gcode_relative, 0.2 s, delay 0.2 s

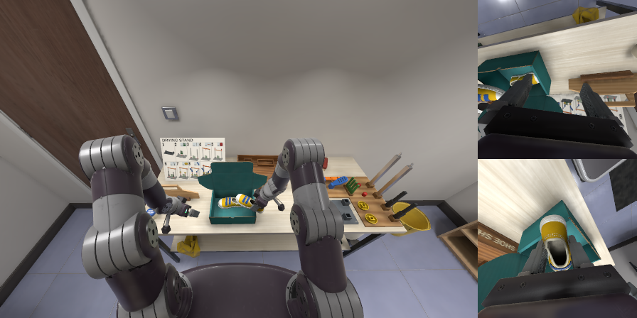R 462 -82 141, 11 33 -94, -90 44 5, 44. L 404 246 190, 34 -14 -93, 37 93 -1, 94. Base. Camera 42 1 898, 71 0 -71, 0 -100 0

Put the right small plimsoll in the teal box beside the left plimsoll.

T1 G91 G1 X3.9 Y27.2 Z-2.8 A0.1 B0.4 C10.5 S29.9
T2 G91 G1 X-0.1 Y0.3 Z0.0
